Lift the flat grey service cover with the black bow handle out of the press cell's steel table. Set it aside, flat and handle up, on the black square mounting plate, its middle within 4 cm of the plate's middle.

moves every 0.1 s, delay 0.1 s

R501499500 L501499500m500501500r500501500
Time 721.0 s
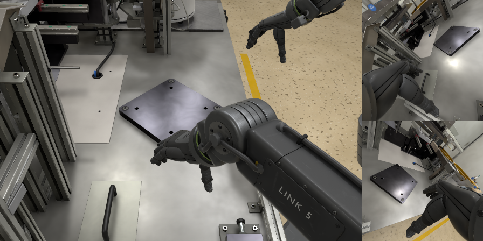C543 R555604427500600500429500570081t513490603i518589604m503590605r489590602l476588586e626543462 L504613338500600500572500430080t513510603i518411604m503410605r489410602l476412586e567573263

L498503501500499501500t500494501i500506501m500506500r500506500l500504502
L492509503501497501500t500489501i500511501m500512500r500512500l500509504
L483517505501493503500t500488501i500512501m500512500r500512500
R502500500 L474523508502488504500t500489500i500510500m500511500r500511500
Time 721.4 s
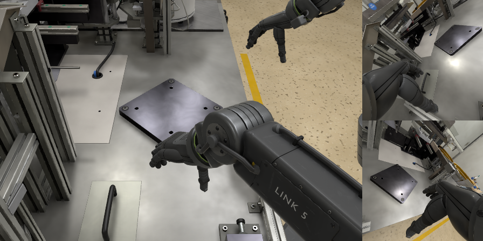C543 R555604427500600500429500570081t513490603i518589604m503590605r489590602l476588586e626543462 L503614338500600500572500431076t513505604i518417605m503416605r489416602l476416588e566573263

L468527509502484506500t500489501i500505501m500502500r500505500l501504502
L465528510503482507500t500499500i500501500m500502500r500502500l501505502
L466527510503481508500t500494500i500502500m500502500r500502500
L466526510503481508500t501482497i500509499m500507499
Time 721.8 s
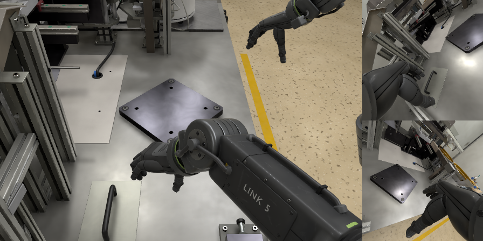C543 R555604427500600500429500570081t513490603i518589604m503590605r489590602l476588586e626543462 L492623341494600502583506444055t513493605i518426606m503424605r490425602l477423591e558573266

L467525511503481508500t500500499i500500499m500502500
L467525511503481508500t500505500i500499500
L466527511504481508500
L464529511503481508500i500499500
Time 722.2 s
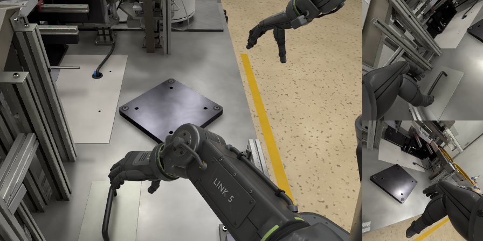C543 R555604427500600500429500570081t513490603i518589604m503590605r489590602l476588586e626543462 L479633345485599503593516467051t513491604i518427605m503428605r490427602l477426592e546578271

L465531510503483507500
L468532510502485506500
L475531507502490504500
L483528505
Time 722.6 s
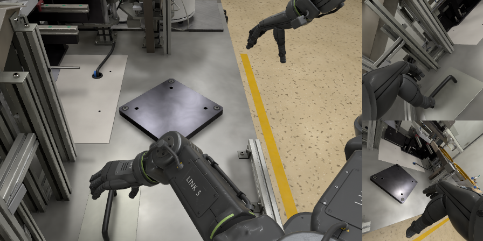C543 R555604427500600500429500570081t513490603i518589604m503590605r489590602l476588586e626543462 L468643348478597503596522484054t513494605i518427605m503427605r490427602l477426592e535586278

L490520502500498502500
hold
hold
hold
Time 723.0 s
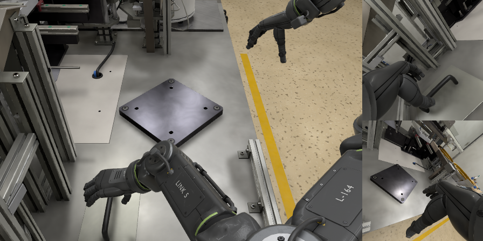C543 R555604427500600500429500570081t513490603i518589604m503590605r489590602l476588586e626543462 L463651349476597503596524489054t513494605i518427605m503427605r490427602l477426592e530590282

hold
hold
hold
L502498501
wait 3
L499507500t500497500i500504500m500503500r500503500l500504500
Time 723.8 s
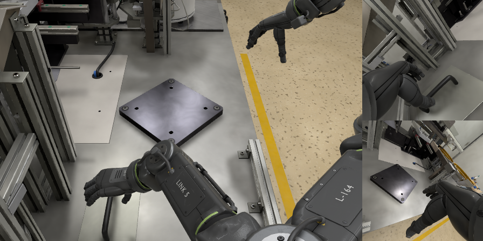C543 R555604427500600500429500570081t513490603i518589604m503590605r489590602l476588586e626543462 L463651350475597503596525489054t513494605i518427605m503427605r490427602l477426592e530590282

L497516501t500495500i500505500m500505500r500505500l500505500
L495526501i500505500m500505500r500505500l500505500
L493531501t500496500i500505500m500505500r500505500l500505500
L494530501t500496500i500505500m500505500r500505500l500505500
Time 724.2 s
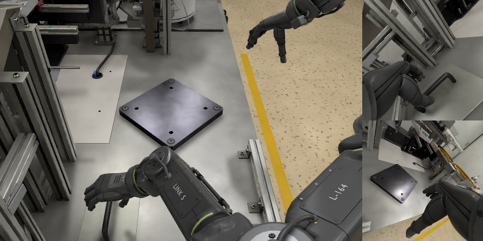C543 R555604427500600500429500570081t513490603i518589604m503590605r489590602l476588586e626543462 L461657350475597503596525489045t513490605i518432605m503432605r490432602l477431592e529591283

L495525501t500496500i500505500m500505500r500505500l500505500
L497515501t500496500i500505500m500505500r500505500l500505500
L499507500t500496500i500505500m500505500r500505500l500505500
Lt500496500i500505500m500505500r500505500l500505500
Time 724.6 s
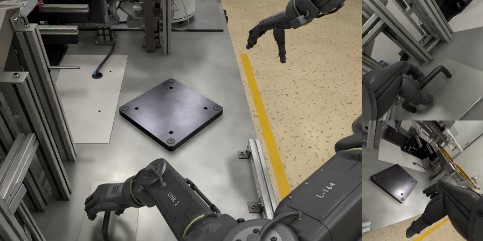C543 R555604427500600500429500570081t513490603i518589604m503590605r489590602l476588586e626543462 L459665350475597503596525489036t513486605i518437605m503437605r490437602l477436592e526595287

Lt500495500i500505500m500505500r500505500l500505500
Lt500495500i500505500m500505500r500505500l500505500
Lt500495500i500505500m500505500r500505500l500505500
Lt500495500i500505500m500505500r500505500l500505500
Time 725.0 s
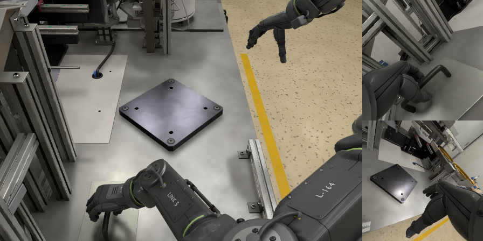C543 R555604427500600500429500570081t513490603i518589604m503590605r489590602l476588586e626543462 L459665350475597503596525489025t513481605i518443605m503443605r490443602l477443592e526595287

Lt500495500i500505500m500505500r500505500l500505500
Lt500495500i500505500m500505500r500505500l500505500
Lt499494500i500505500m500505500r500505500l500505500
Lt499494500i500505500m500505500r500505500l500505500
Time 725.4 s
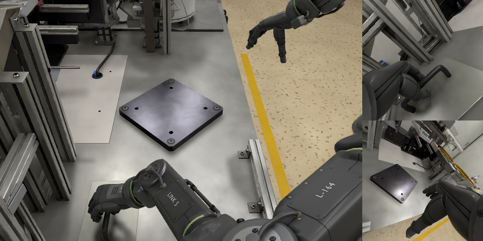C543 R555604427500600500429500570081t513490603i518589604m503590605r489590602l476588586e626543462 L459665350475597503596525489012t513475605i518450605m504450605r490450602l477449592e526595287

Lt500494500i500505500m500505500r500505500l500505500
Lt500494500i500506500m500505500r500505500l500505500
L501497500t500494500m500505500r500504500l500503500
L501492500m500502500r500504500l500502500
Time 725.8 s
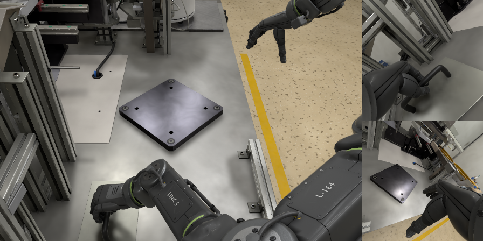C543 R555604427500600500429500570081t513490603i518589604m503590605r489590602l476588586e626543462 L459665350475597503596525489000t513469605i518455606m504456606r490456602l477455592e526595287

L501485500t501492497i500505498m500501499r500505500l500504500
L501476500t502483493i499510496m500502498
L502470500t503475488i499514494m500504497l501502499
L502466500i499512494l502503499
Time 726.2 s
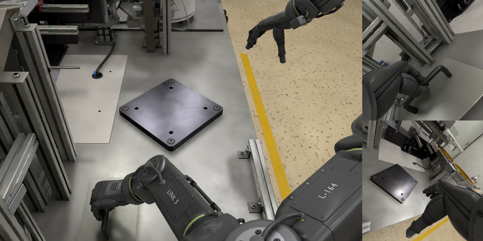C543 R555604427500600500429500570081t513490603i518589604m503590605r489590602l476588586e626543462 L459662350475597503596525489000t513468605i518456606m504458605r489460603l476458592e527594286

L502468500i498513494m500503498r500501500
L501477499t500479491l501503499
L502487500i494510496m500501500l501504498
hold
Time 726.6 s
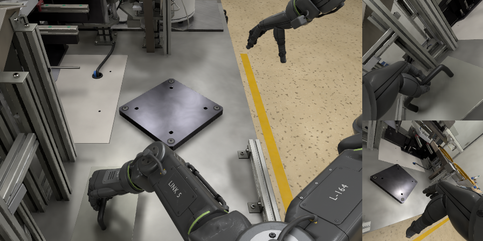C543 R555604427500600500429500570081t513490603i518589604m503590605r489590602l476588586e626542462 L459652350475597503596525489000t515466604i523459605m503462602r489461603l478457592e529591284

hold
Lt501481491i499515494l503502499
L502497501
L504496509
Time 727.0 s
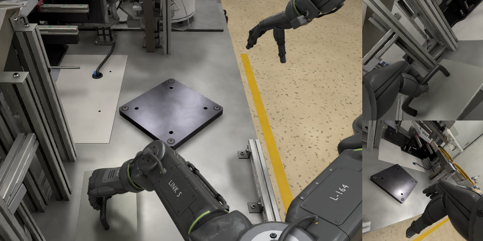C543 R555604427500600500429500570081t513490603i518589604m503590605r489590602l476588586e626542462 L459651350475597503596525489000t513465604i516455606m503461603r489462603l477459591e529591283

L508494520l501501500
L513492534500502500500
L518491546500506500500
L521491555500511500500
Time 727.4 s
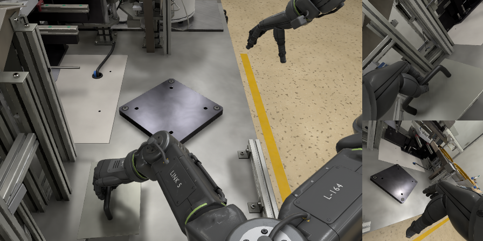C543 R555604427500600500429500570081t513490603i518589604m503590605r489590602l476588586e626542462 L461650358475597503596525488000t513465604i516456606m503462603r489462603l477458592e527593286

L522491559500516500500
L523491560500519500500e483511526
L523491559500521500500e484507526
L522492556501522500500t501481492l500502499e486506525
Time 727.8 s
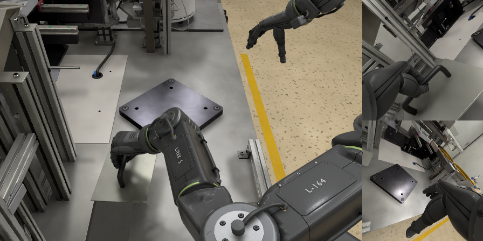C543 R555604427500600500429500570081t513490603i518589604m503590605r489590602l476588586e626542462 L468648375476597506593525473000t513465604i516456606m503462603r489462603l477458592e521598294

L521494554501522500500
L520495553501522500500
L520495553500522500500
L521495554500523500500
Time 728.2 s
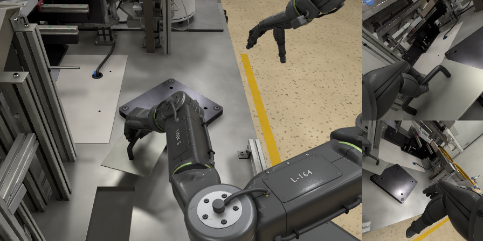C543 R555604427500600500429500570081t513490603i518589604m503590605r489590602l476588586e626542462 L475647397479597513581525447000t513466604i516456606m503462603r489462603l476459592e516600303

L521496556500523500500
L522497559501522500500
L522498560501520500500
L523500561501517500500e491506550
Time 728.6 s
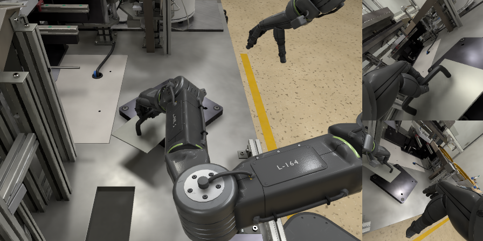C543 R555604427500600500429500570081t513490603i518589604m503590605r489590602l476588586e626542462 L481646414483597517567524430000t513466604i516456606m503462603r489462603l476459592e512604315

L523503560501513500500
L522506556501508500500
L520511549
L515516537
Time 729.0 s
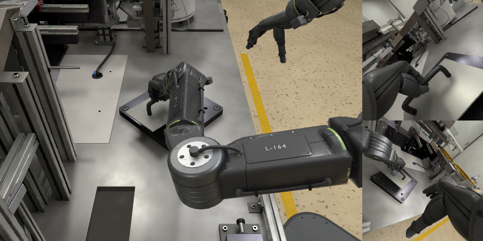C543 R555604427500600500429500570081t513490603i518589604m503590605r489590602l476588586e626542462 L490648437487597521553524419000t513466604i516456606m503462603r489462603l476459592e510606332

L510521525t500481492l500501500
L506520513
L503516505
L502511501l501503499
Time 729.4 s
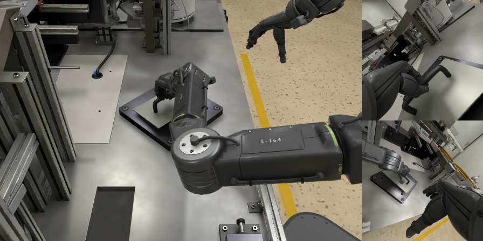C543 R555604427500600500429500570081t513490603i518589604m503590605r489590602l476588586e626542462 L493656446487597521553525419000t512466604i516456606m503462603r489462603l476458592e511611342

L501508499
hold
hold
hold
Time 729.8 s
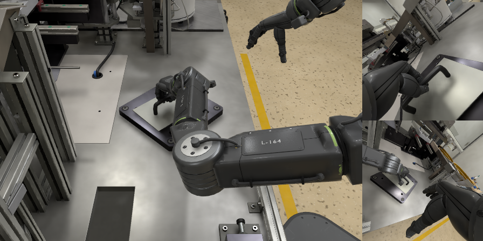C543 R555604427500600500429500570081t513490603i518589604m503590605r489590602l476588586e626542462 L493658446487597521553525419000t512465604i516456606m503462603r489462603l476459592e512613343

L501502500t499486494i500511495
L501501500t500495499i500504499l500501500
Lt500501500i500499500m500499500r500499500l500499500
Lt500502500i500498500m500498500r500498500l500498500
Lt500502500i500497500m500497500r500497500l499498500
R501499500 Lt500502499i500499499m500497500r500497500l500497500
Lt500505500i500493500m500492501r500493500l500493500
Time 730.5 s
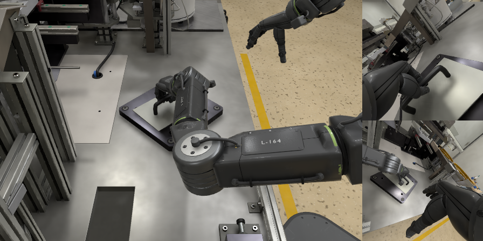C543 R555604427500600500429500570081t513490603i518589604m503590605r489590602l476588586e626542462 L493658447487597521553525419000t513468604i516454606m503460603r490460602l476457592e512613343

Lt500513500i501486498m500487502r500485501l501483500
Lt500517500i501479496m500484502r499477501l500483500
Lt500518500i502481497m500483501r500478500l500482500
Lt500518500i501482499m500482501r500485499l500482499
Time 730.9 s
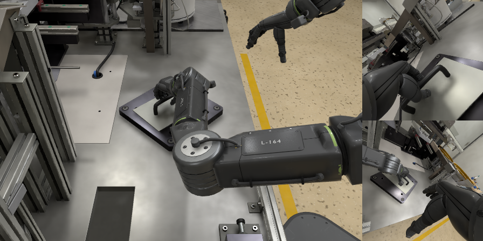C543 R555604427500600500429500570081t513490603i518589604m503590605r489590602l476588586e626542462 L493659446487597521553525419020t513479604i516444606m503448604r489446603l476443592e512613343

L501498499t500518500i501485501m500480501r501485499l499481498
L502492498t500517500i500484501m500480501r500483500l500483496
L503483496t500516499i500486500m500479500r500479500l501486494
L504473492e495484493
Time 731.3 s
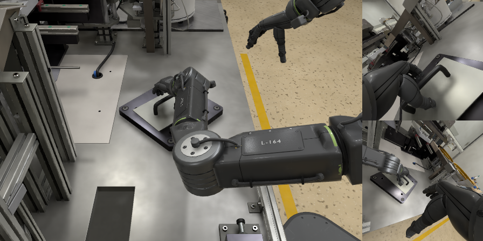C543 R555604427500600500429500570081t513490603i518589604m503590605r489590602l476588586e626542462 L493658446487597521553525419059t513497605i518424605m503428606r489428603l475424591e512613342

L505464488i500495499r500492499l501495497e494480488
L504457481
L503454476
L501456471
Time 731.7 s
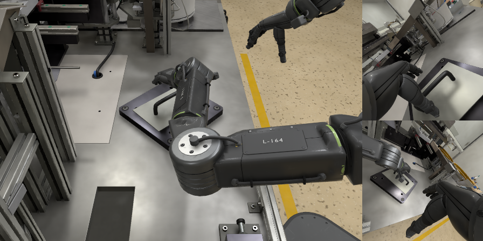C543 R555604427500600500429500570081t513490603i518589604m503590605r489590602l476588586e626542462 L494649443487597521553525419080t512510603i518412605m503411605r489410603l477414587e510607338

L500463470
L498471472499501500500
L498479476
L499487484
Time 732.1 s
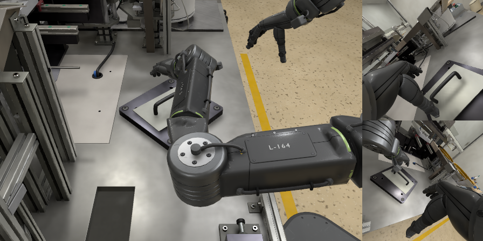C543 R555604427500600500429500570081t513490603i518589604m503590605r489590602l476588586e626543462 L494634433486597521553525419080t512511603i518411604m503410605r489410602l477413586e509601329

hold
hold
L501499500
hold
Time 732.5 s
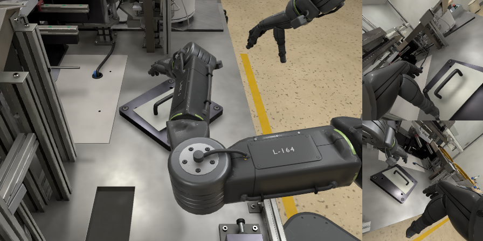C543 R555604427500600500429500570081t513490603i518589604m503590605r489590602l476588586e626543462 L493631428487597521553525419080t512511603i518411604m503410605r489410602l477413586e509600325

hold
hold
hold
hold
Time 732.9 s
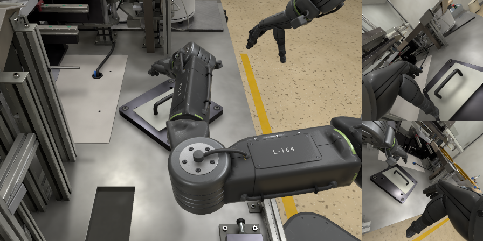C543 R555604427500600500429500570081t513490603i518589604m503590605r489590602l476588586e626542462 L493631428487597521553525419080t512511603i518411604m503410605r489410602l477413586e509600325

hold
hold
hold
hold
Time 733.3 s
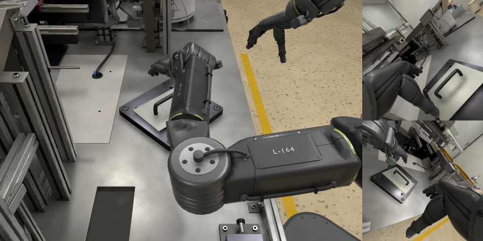C543 R555604427500600500429500570081t513490603i518589604m503590605r489590602l476588586e626542462 L493631428487597521553525419080t512511603i518411604m503410605r489410602l477413586e509600325

done
